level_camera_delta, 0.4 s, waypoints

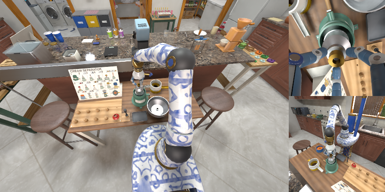R -43 582 540, 0 100 0, -62 0 -78, 42, tips 0 -29 146, 25 14 146, -26 14 146. Base. Head -6 54. Camera 800, 0 81 59, 100 0 0

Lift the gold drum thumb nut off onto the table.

R500500500499608499501t500500500i501501500m501499500 B500500500
